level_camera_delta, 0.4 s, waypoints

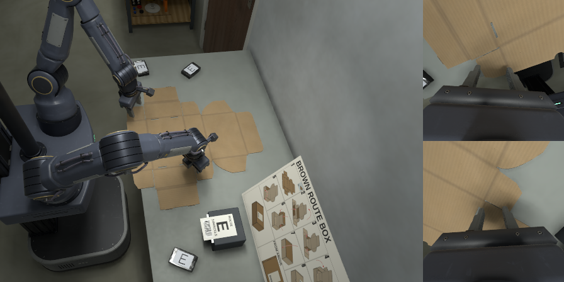R 67 1132 615, 7 99 13, 71 4 -70, 40. L -187 1126 868, 8 99 9, -31 12 -94, 58. Base. Camera 1177, 10 84 54, 99 -12 0

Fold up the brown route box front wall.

R470498553507432496500 L494497433513568490518 B500500500
